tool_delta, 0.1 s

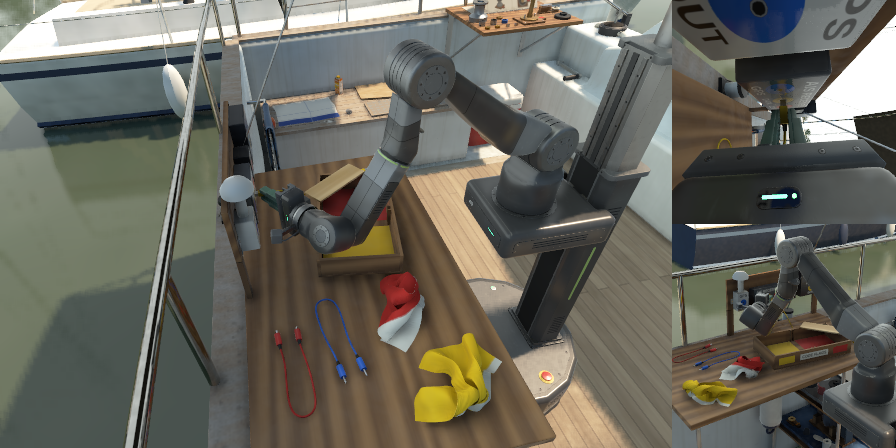R -203 600 799, -72 1 69, 0 -100 0, 11. Base. Camera 765, -4 66 75, 100 5 0

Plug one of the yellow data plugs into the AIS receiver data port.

R503500502500501500489 B500500500
